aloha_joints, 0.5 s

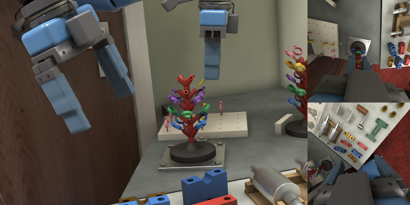R joints -2 -8 130 0 -102 31, 433 -205 213, 34 1 -94, -46 -87 -18, 94. L joints -11 34 68 1 -109 4, 596 115 180, -12 1 -99, -12 -99 0, 22. Torso joints 788. Base. Camera 548 -781 350, -8 97 -24, 99 5 -11
[-0.190, 0.595, 1.186, 0.009, -1.899, 0.071, 0.23, -0.027, -0.138, 2.262, 0.005, -1.774, 0.549, 1.00, 0.788, 0.000, 0.000, 0.000]

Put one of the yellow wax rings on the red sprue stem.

[-0.189, 0.584, 1.193, 0.011, -1.895, 0.070, 0.22, -0.027, -0.138, 2.262, 0.004, -1.774, 0.549, 1.00, 0.788, 0.000, 0.000, 0.000]
